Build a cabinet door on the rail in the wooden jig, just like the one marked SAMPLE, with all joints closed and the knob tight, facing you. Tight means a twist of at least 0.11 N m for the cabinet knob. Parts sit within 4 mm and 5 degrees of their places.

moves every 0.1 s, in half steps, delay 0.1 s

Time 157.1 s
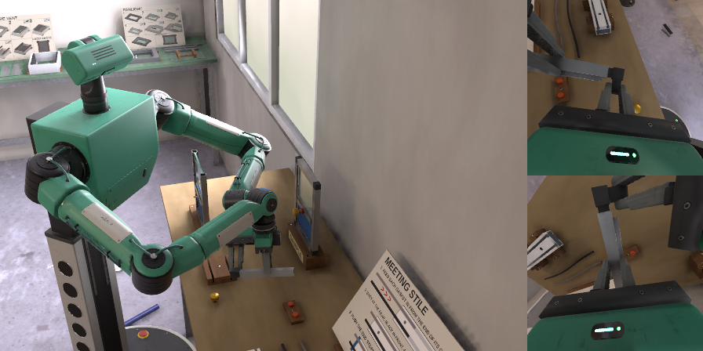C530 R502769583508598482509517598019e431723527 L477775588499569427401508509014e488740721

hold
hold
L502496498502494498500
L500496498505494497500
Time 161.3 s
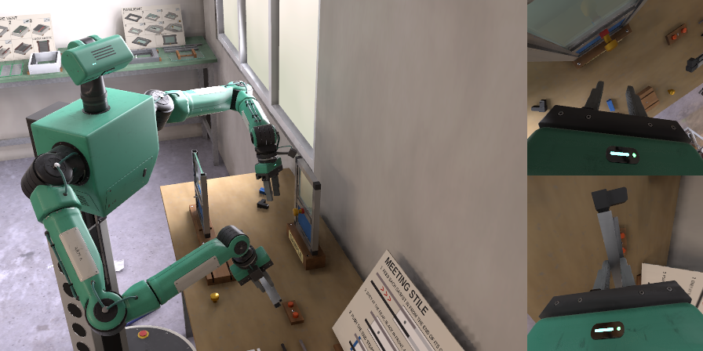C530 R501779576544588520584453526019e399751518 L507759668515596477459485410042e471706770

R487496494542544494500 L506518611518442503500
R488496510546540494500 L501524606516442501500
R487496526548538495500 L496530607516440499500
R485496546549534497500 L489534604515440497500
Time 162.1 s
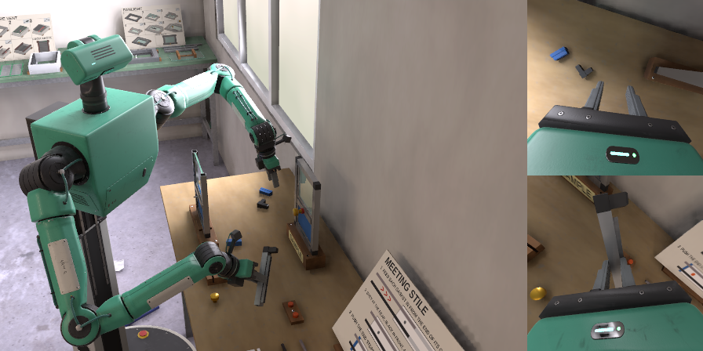C530 R497778584563567540576457452019e380769527 L507770709519598510536503407042e454694783

hold
L498496500500500500500
hold
L496498499
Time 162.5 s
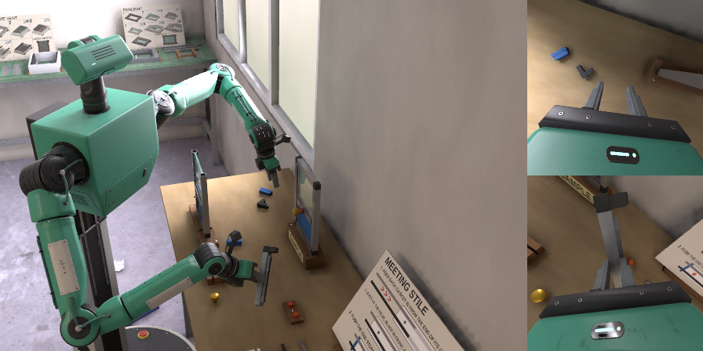C530 R497779584563566540576457451019e380769527 L507770709519598511537504407042e454694783

R498496502
hold
hold
R496498499
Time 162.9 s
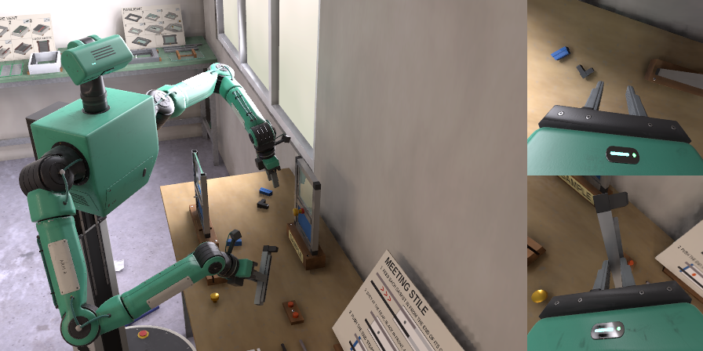C530 R497778585563566540576457451019e380769527 L507770709519598511537503407042e454694783

hold
R493496515512504500500 L492510519503488496500
R487494546532512502500 L484532552509464494500
R483490572548518503500 L472552576512448488500
R479484581552518504500 L465560579513444484500
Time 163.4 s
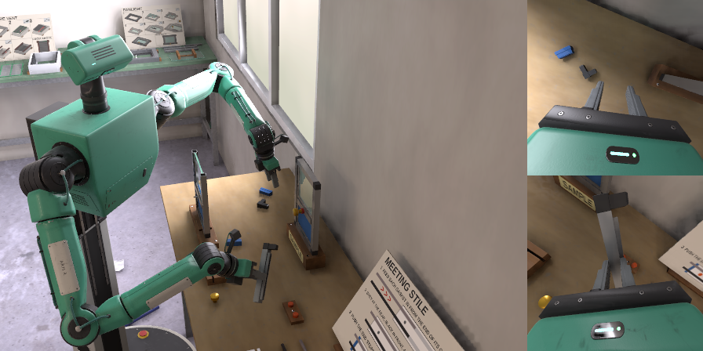C530 R496778589564562544574463444019e379772530 L506773714519597516547505412042e453693784

R479480580554518504500 L460566572513444482500
R477478577556516504500 L458572561514444480500
R477476571556516506500 L458570549512450480500
R476472565555514508500 L465556536509462483500
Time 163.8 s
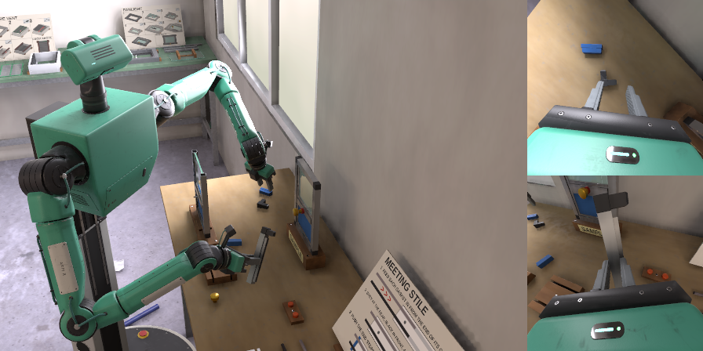C530 R492774605569545557567491426019e371781545 L499788729521592533579505439042e451693785

R475466560555512508500 L474534522506476489500
R473464556555512508500 L486514508503490494500
R475462548555510508500e462522582
R474458544555510510500e462516582
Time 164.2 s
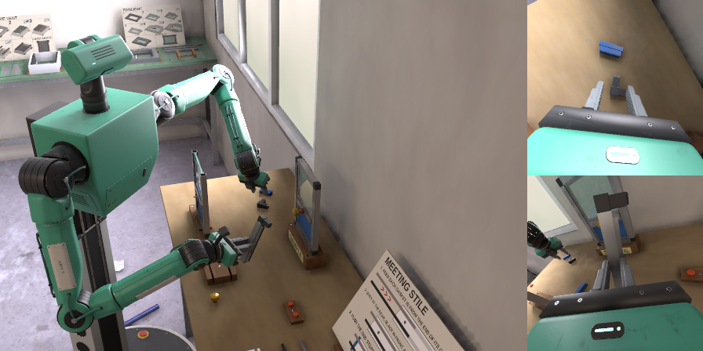C530 R488768618573525564559526423019e363787561 L494796734521588542589500455042e453697784

R475456538557508511500e461512576
R473456534557508511500e462506572
R473456527557508509500
R472454521557506509500
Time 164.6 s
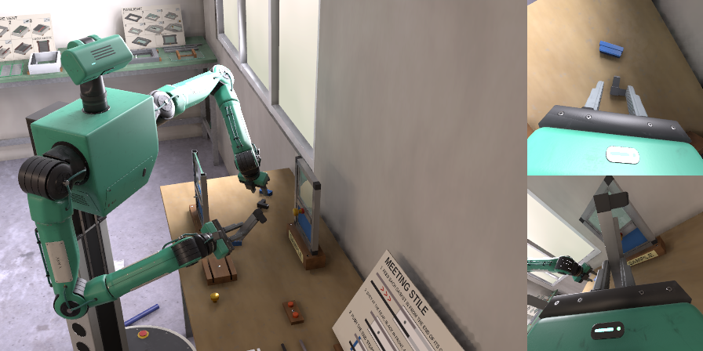C530 R483759626576504565551560438019e355790577 L494796734521588542589500455042e453697784

R473454515557504511500
R474452509557504511500
R473452505557504509500
R471454501556504506500
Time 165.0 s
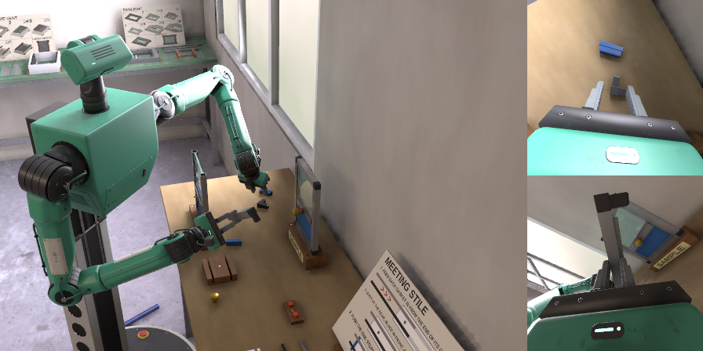C530 R478750630579484560543584466019e347789591 L494796734521588542589500455042e453697784

R476482498548502505500
R482532497532500504500e467492526
R490576498516500503500e471492523
R494598497e478492530
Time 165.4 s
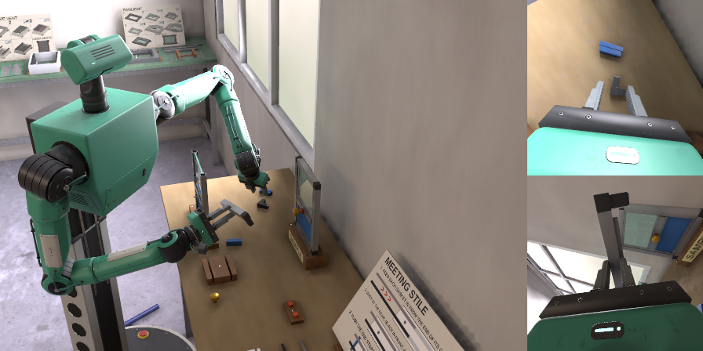C530 R473748630581469550539592495019e339788599 L494796735521588542589500455042e453697784

R496594499
R498578500
R498548500
R496522499
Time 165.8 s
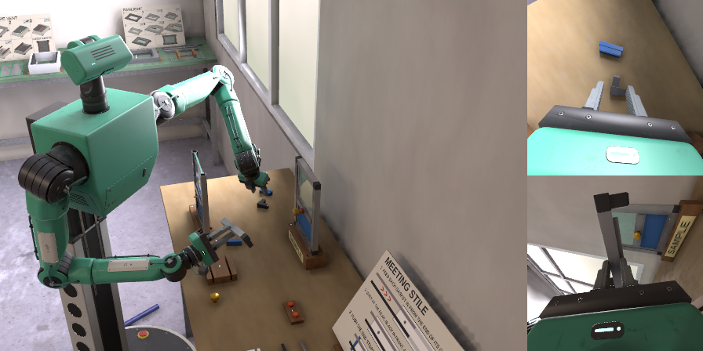C530 R473766629581468549538592497019e335786605 L494796734521588542589500455042e453697784

hold
hold
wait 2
R498498498
hold
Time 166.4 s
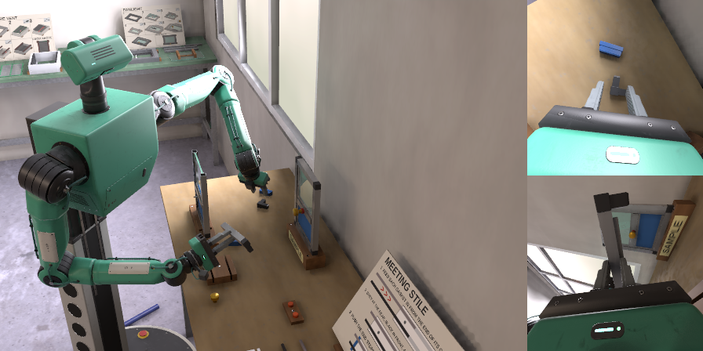C530 R473769630581468549538592497019e335786606 L494796734521588542589500455042e453697784

R498498498
hold
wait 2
L502516502
L507532507
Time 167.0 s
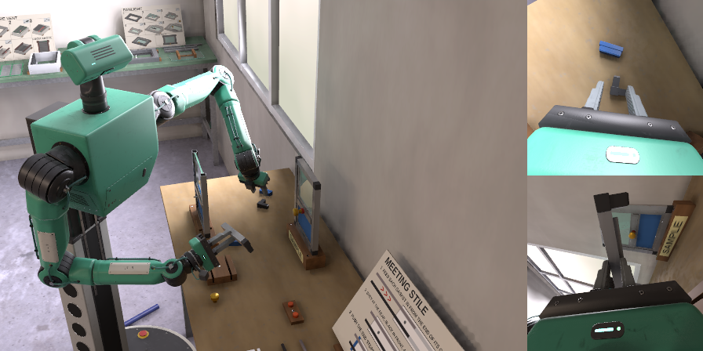C530 R473769629581468549538592497019e335786605 L494797734521588542589500455042e453697784

L510542510500502500500
L510538512
L506534513
L504528513
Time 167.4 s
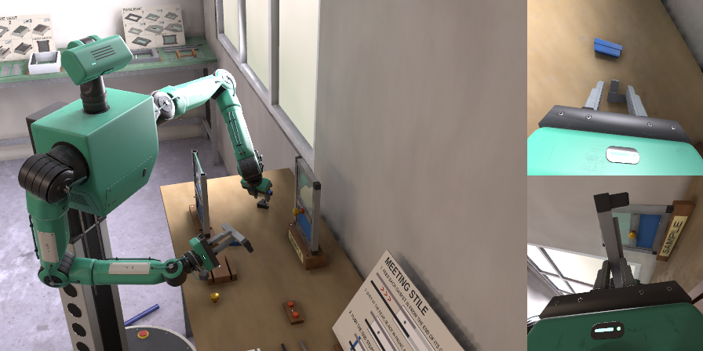C530 R473769629581468549538592497019e335786605 L496805737521588542589500455042e454701782

L502522511
L502516509
L501508504
hold
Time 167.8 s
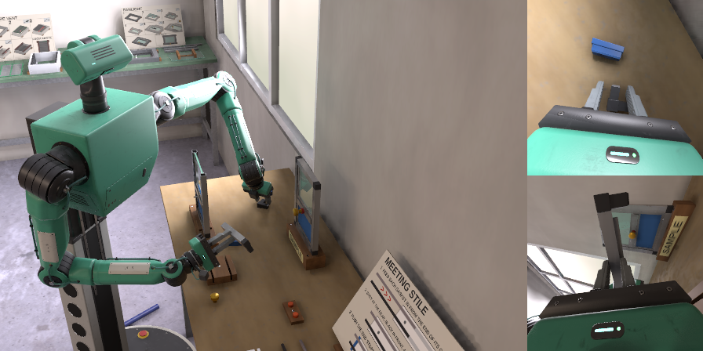C530 R473769629581468549538592497019e335786605 L497810739521588542589500455042e455703782

hold
hold
L498498500500500500460
L498498500500500500460
L498498500500500500464
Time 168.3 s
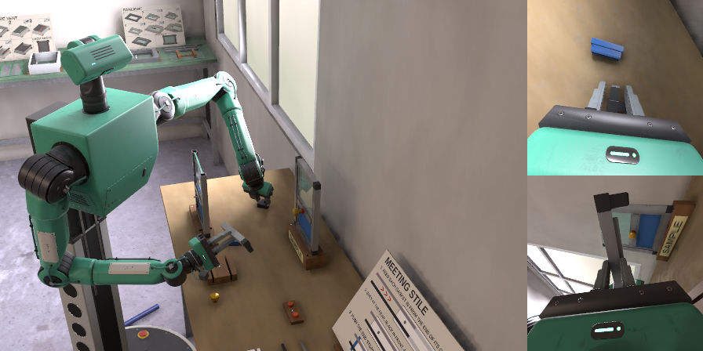C530 R473769629581468549538592497019e335786605 L497810739521589541589500454025e455703782

hold
hold
hold
L496484499
L496462497
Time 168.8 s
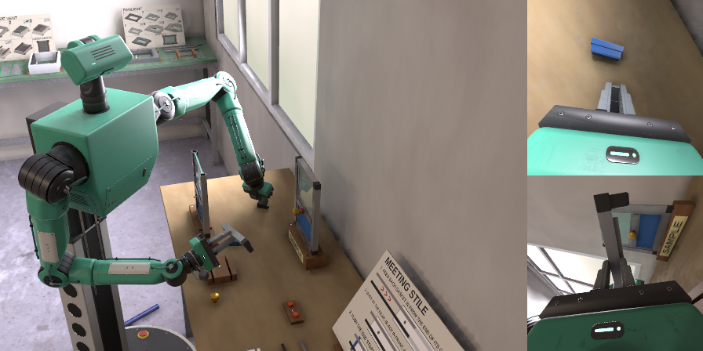C530 R473769629581468549538592497019e335786605 L497810739521589541589500454014e455703782

L498448498
L498446500
L498458500
L498478498
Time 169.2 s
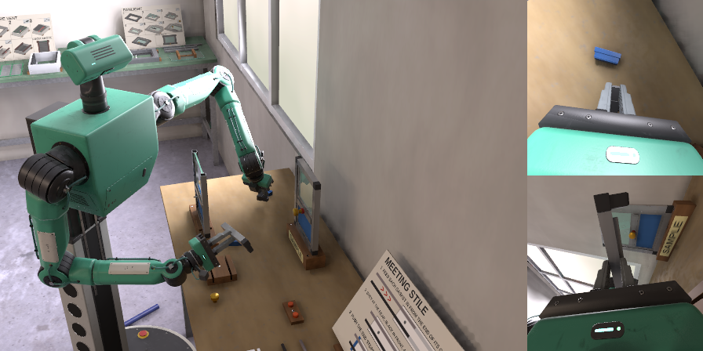C530 R473769629581468549538592497019e335786605 L497800739521589541589500454014e453697784

hold
L498498500
hold
hold
L491496484495504505500
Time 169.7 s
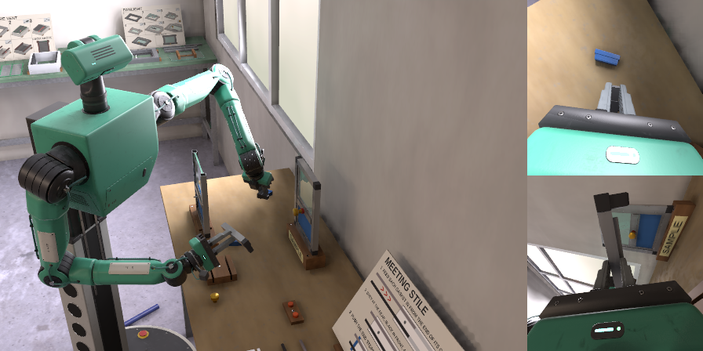C530 R473769629581468549538592497019e336786605 L498799739521589541589500454014e452696784

L484494466489508514500
L475490447482512521500
L468488431477514524500
L464486420475516526500
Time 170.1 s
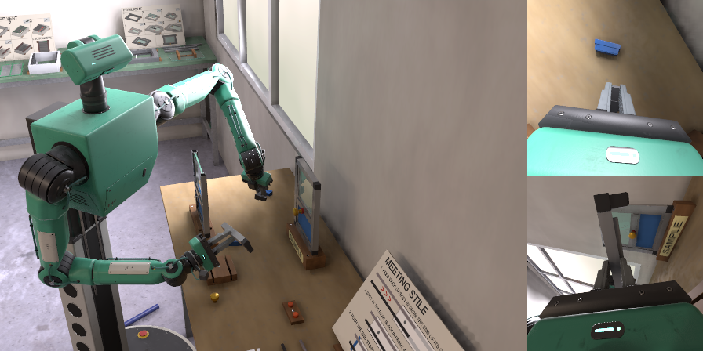C530 R473769629581468549538592497019e335786605 L495798733515593534586504450014e452696784

L462484411473518527500
L459482405473520527500
L457482402473518525500e523514488
L454480398471518523500
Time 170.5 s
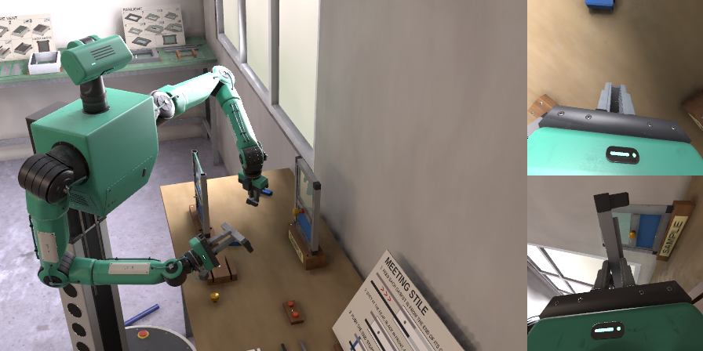C530 R473769629581468549538592497019e335786605 L487795716500599515578510438014e454698783

L456478396470518521500
L452478395468518520500
R498498500 L454476396468518520500
L454478398468518520500
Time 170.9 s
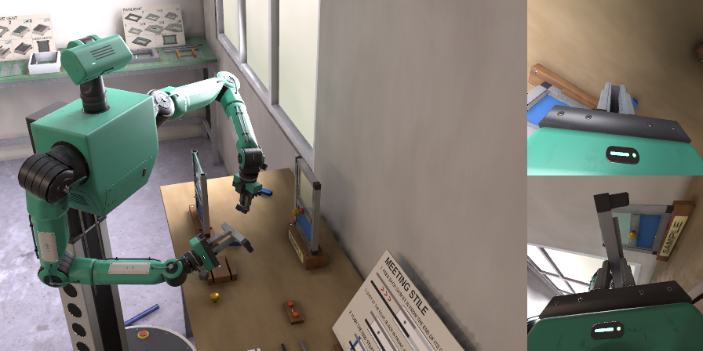C530 R473769629581468549538592497019e335786605 L478791694485599495567507426014e459703779

L458478401466518518500
L459478405465518516500
L460478409465518516500
L462480418465516514500
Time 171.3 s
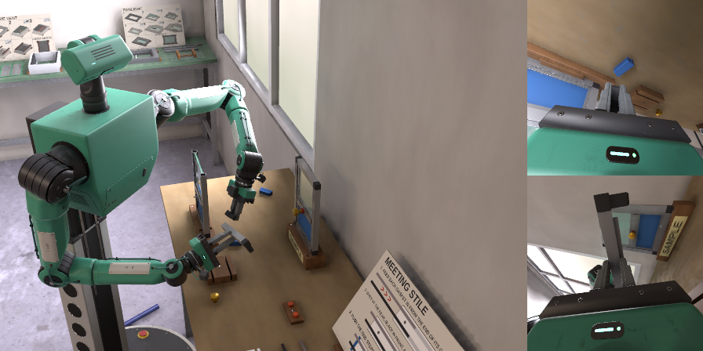C530 R473769629581468549538592497019e336786605 L470787674470592475556496417014e465709774

L468482429467514512500
L475484447472510509500
L482488464479508506500
L491494482487504504500
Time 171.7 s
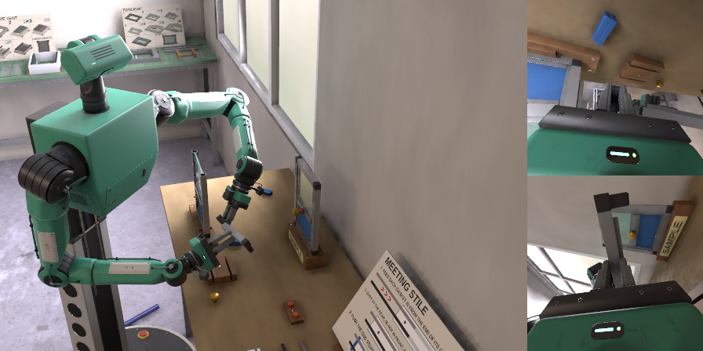C530 R473769629581468549538592497019e336786605 L463783659459581459548481415014e468715770

hold
hold
L496498499
L496498497
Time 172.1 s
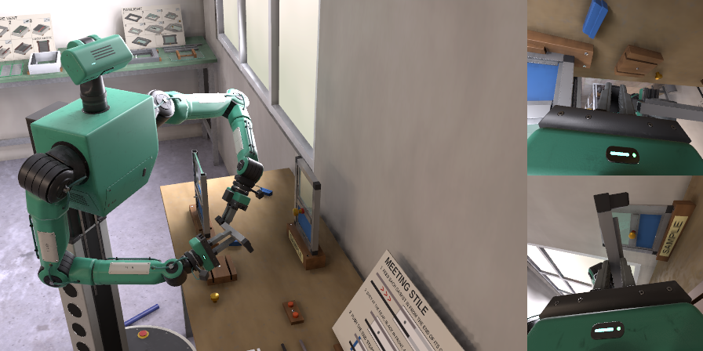C530 R473769629581468549538592497019e336786605 L462783657457578455547477415014e468716770

L498498489500502502500e512500490
L502496480e518508479
L504496480500502502500
L503496486
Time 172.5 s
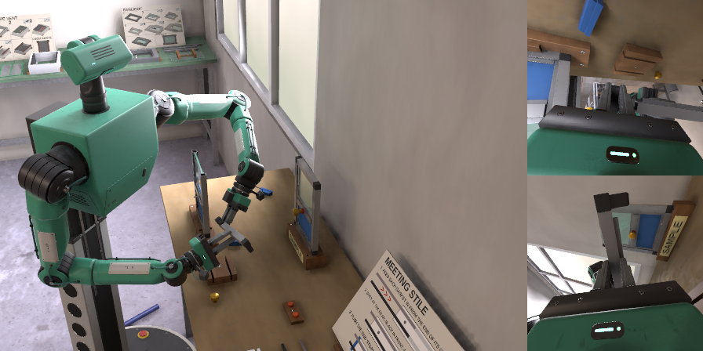C530 R473769629581468549538592497019e336786605 L463782654455577455547478414014e470717768

L501498492
L499500494
L499502496
L499502494
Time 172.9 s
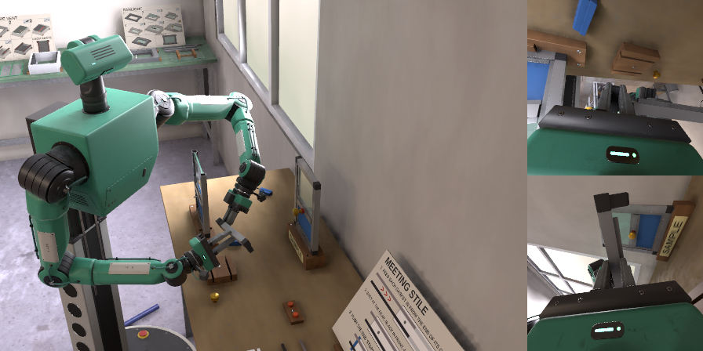C530 R473769629581468549538592497019e336786605 L463782653455577455546478414014e471718766

L499498492
L501494492
hold
L498496498
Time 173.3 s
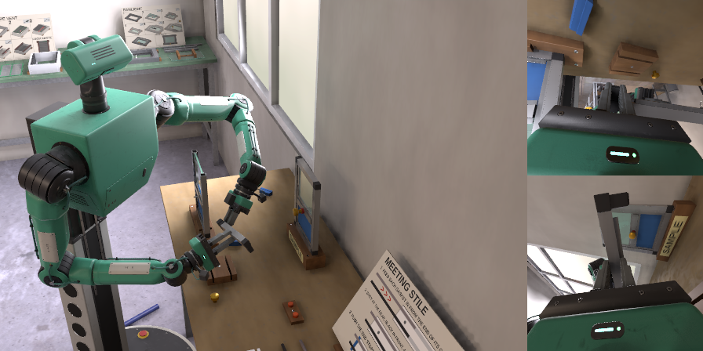C530 R473769629581468549538592497019e336786605 L464782651455577455546478414014e472719765

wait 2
L501496492
L505494485
L505492483
L505492483
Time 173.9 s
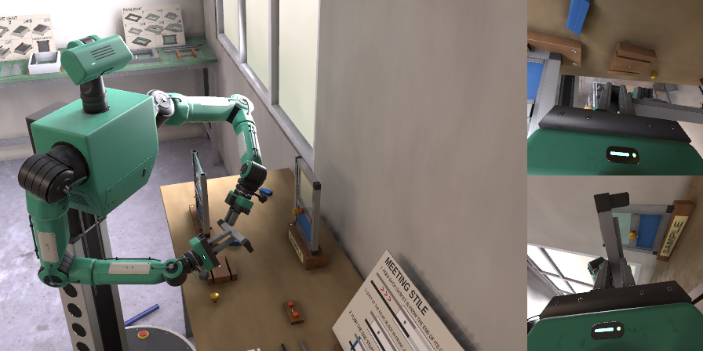C530 R473769629581468549538592497019e336786606 L465782650455577456546478414014e473720764

L507492483
L507494483
hold
L499496494
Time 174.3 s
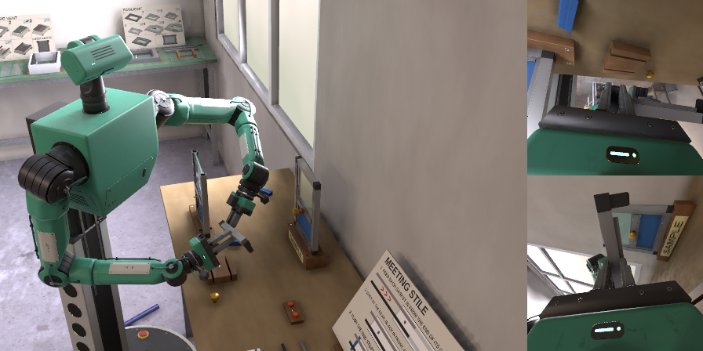C530 R473769629581468549538592497019e336786606 L467781647455578456546478414014e475721761

hold
hold
L496496499
L495498503500500500510
L495498503500500500506
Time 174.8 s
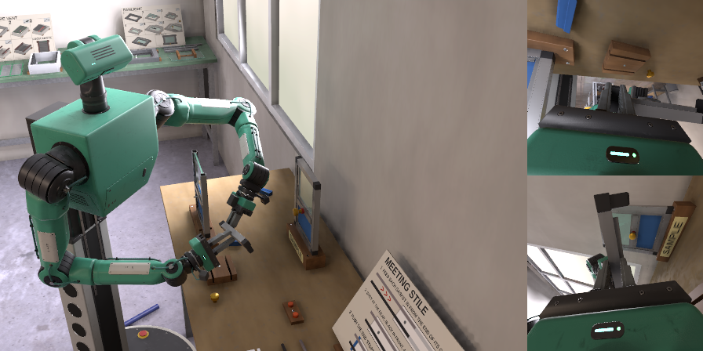C530 R473769629581468549538592497019e336786606 L467781647455578456546478414014e475721761

hold
hold
L498500498
L502508498
L508516499
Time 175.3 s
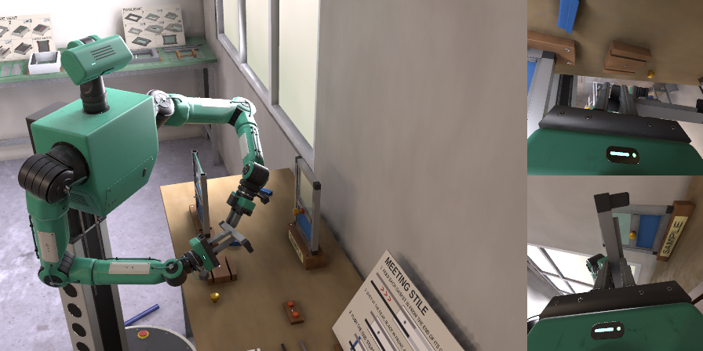C530 R473769629581468549538592497019e336786606 L466781647455577456546478414020e474721761

L516520503
L523516508
L529490520
L531458528
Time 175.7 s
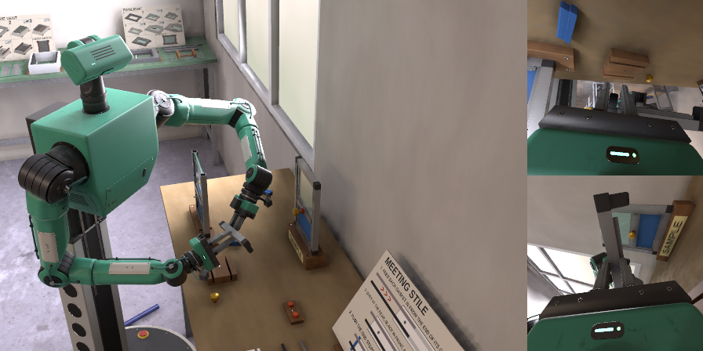C530 R473770629581468550538592497019e336786605 L470785648455577456546478414020e474722761

L522428522
L508412510
L502400500
R496494497 L498392498
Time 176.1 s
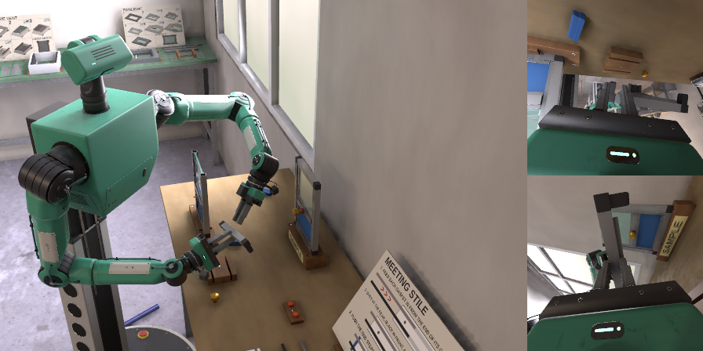C530 R473769629581468550538592497019e336786605 L475772653455578456546478414020e473716765

R494470499 L496390497
R491442502 L496388497e507464505
R489414504 L496390497
R485394505e504506470 L498390498
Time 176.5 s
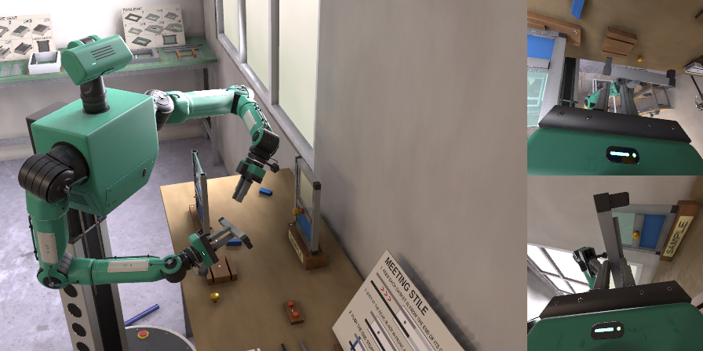C530 R472764630581469550538593497019e335786603 L475750653455578456546478414020e474709766

R478384508e508506479 L498390498
R473384511e509500506 L496390497
R466386516e504492542 L496388499
R458398521e494484566 L496390499
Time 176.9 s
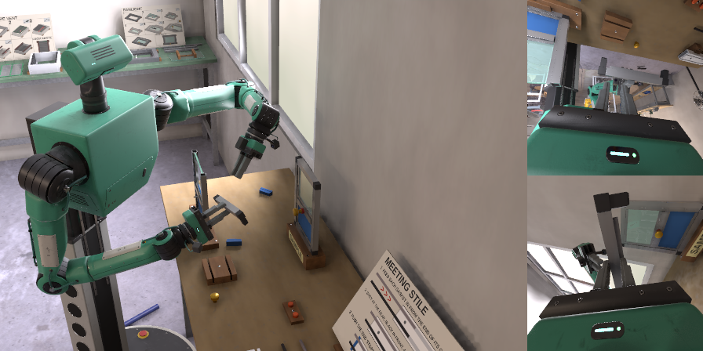C530 R469741631581469550538593497019e336787600 L475727653455578456546478414020e477703765

R438436527e462480552 L496392499
R425482531e430480513 L496398497
R432536526501498496500e423490453 L497416495
R450574517e441502402 L497438495
